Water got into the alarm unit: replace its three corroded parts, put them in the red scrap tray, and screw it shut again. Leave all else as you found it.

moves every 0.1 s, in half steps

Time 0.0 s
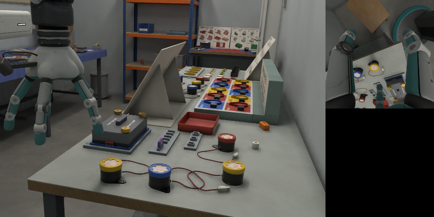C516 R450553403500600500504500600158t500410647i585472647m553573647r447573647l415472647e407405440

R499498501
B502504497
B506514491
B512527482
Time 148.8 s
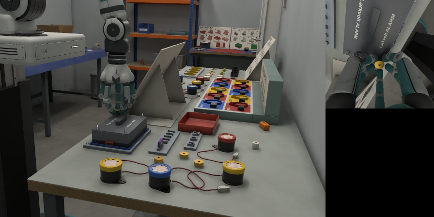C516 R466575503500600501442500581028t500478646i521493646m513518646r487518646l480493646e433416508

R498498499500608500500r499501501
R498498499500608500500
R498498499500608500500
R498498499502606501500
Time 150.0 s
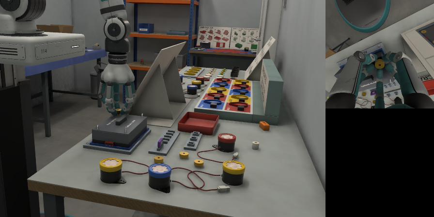C516 R466575503500600500598500482030t500476647i522493647m513518646r486518646l478493647e433416508

R498500499501608498500
R498500499502608501500t500503500i498500500m499499500r501499500l502501500
R498498499502608501500t500506500i495501500m497496500r503496500l505502500
R498498499500600500500l506502500
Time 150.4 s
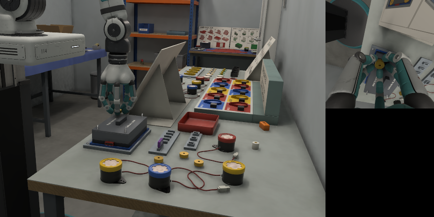C516 R467575503500600500556500417027t500479647i520493647m513517647r487517647l480494647e433416508

R497498498500560500500t500504500i496502500m497496500r503496500
R498498499500510500500t500504498i496502498m497497498r503497498l505501497
R498498499501456498500t500508495i491503494m493492494r505492494l510502493
R498500499501416498500i491503494l510502494
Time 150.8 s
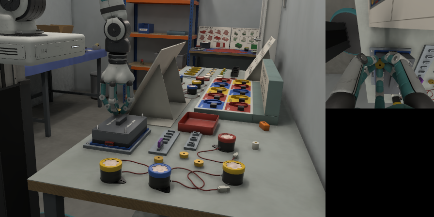C516 R466575503500600500545500411021t500482647i517495646m511515646r489515646l483495646e433416508

R497498498500398500500t500508495i490502494m494491494r506492494l511503494
R498496499498394499500t500510495i488502494m493489493r509490494l513505493
R498496499498394499500r509491494
R498498499500394500500t500510495
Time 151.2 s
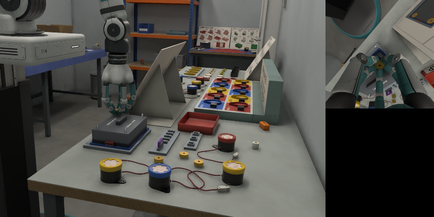C516 R466575503500600500594500467020t500482646i517495645m511514646r489514646l483495646e433416508

R498498499500394500500r509490493
R498498499500394500500
R497496501500392500500
R496496499500394500500
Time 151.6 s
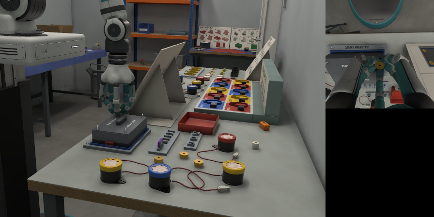C516 R466575503500600500590500543020t500482646i517495646m511514646r489514646l483495646e433416508

R497498498501394498500
R498498499501394498500
R498498499498394499500
R498498499498394499500
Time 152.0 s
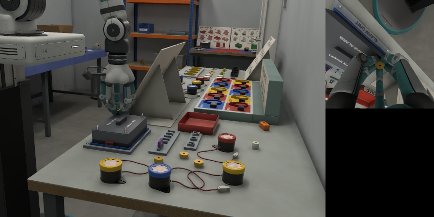C516 R466575503500600500534500594020t500482646i517495646m511514646r489514646l483495646e433416508

R497496501500394500500
R498498499500394500500m491490493r509491493l513504493
R498498499500394500500
R498498499500394500500
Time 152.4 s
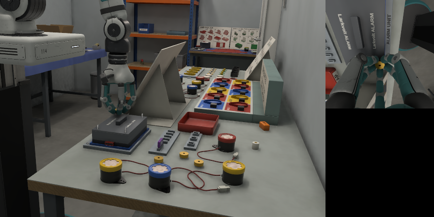C516 R466575503500600500458500591020t500482646i516494646m511514646r490515646l483496646e433416508

R497498498501394498500r508490493l513502493
R496498499501400498500
R496494499500434500500
R498490499500470500500
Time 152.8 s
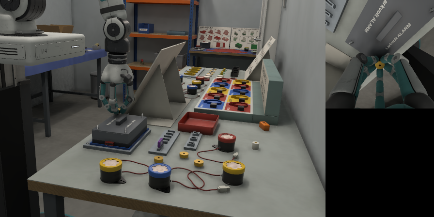C516 R466574503500600501411500546020t500482646i517494646m511514646r490515646l483495646e433416508

R498492499t500508496i490503495m491493494r506492495l511502495
Rt500507497i493502496m493494495r505494496l509501496
hold
Rt500507496
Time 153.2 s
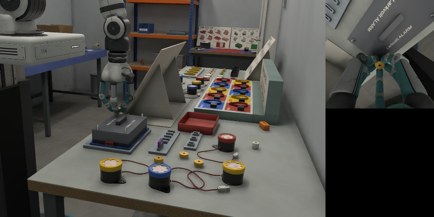C516 R466573503500600501409500543020t500482647i517494646m511514646r489515646l483494646e432415508

R498496499l509502495
R498484499
R502470497498502499500
R531458487498512499500
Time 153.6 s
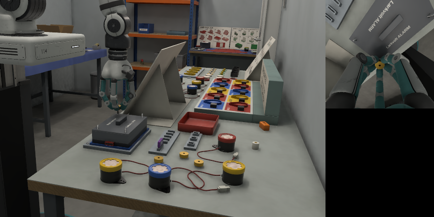C516 R467570503500600500410500543020t500482646i517494645m511515646r489515646l483495646e429413508

R565454476500524500500
R594472465502538501500i492501496m493493495r506493495l510502495
R611494462502546501500
R618508462500552500500
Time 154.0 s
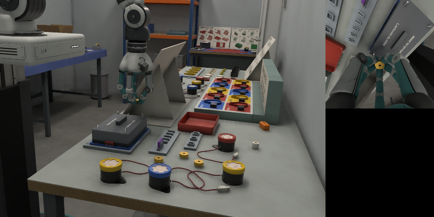C516 R485565496500600501423499564020t500482646i517494645m511515646r489514645l483495646e432416506

R619512465498558499500t500509495i490502495m492492494r507492494l511503494
R620514470498562499500t500510495i489502494m491491493r508491494l513503493
R620514478501564498500i488503494m491490493
R621514486501564498500r508490494
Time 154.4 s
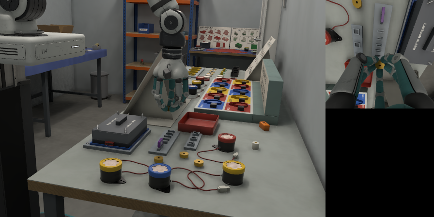C516 R511568490499600501459499591020t500482646i517494645m511514645r489514645l483495646e448427503

R622514492498564499500
R622514499498562499500
R620514505499560497500
R620520509501554498500
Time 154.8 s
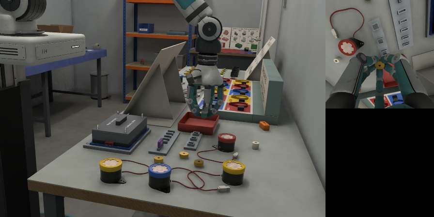C516 R537572490499600500503500600020t500482646i516494645m511514645r489514646l483495646e461442503

R616528511501548498500
R594542508499538497500
R569550506499528497500
R535550502499516497500
